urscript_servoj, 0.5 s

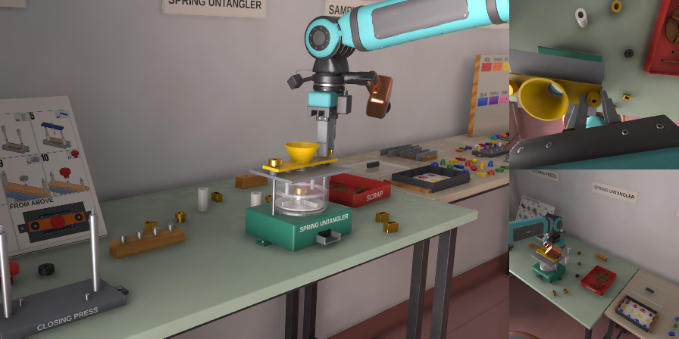R joints -7 -10 114 0 77 167, 542 56 168, 0 0 -100, 33 -94 0, 24. Camera -207 982 396, 70 -68 -23, -69 -72 2
servoj([-0.1173, -0.1827, 1.9810, -0.0012, 1.3364, 2.9224])
rq_move(200)

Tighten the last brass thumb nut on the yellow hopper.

servoj([-0.1166, -0.1819, 1.9827, 0.0020, 1.3366, 2.1580])
rq_move(165)
